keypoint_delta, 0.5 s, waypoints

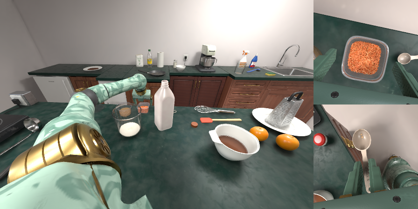R 406 163 -5, 32 94 -13, -37 -1 -93, 12. L -95 417 682, 2 93 37, 100 1 -9, 101. Base. Head 55 32. Camera 535, 0 53 85, 100 0 0

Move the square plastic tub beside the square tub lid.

R500500500498500496501500504 L500533503500499500500499500 B500500500 E500500
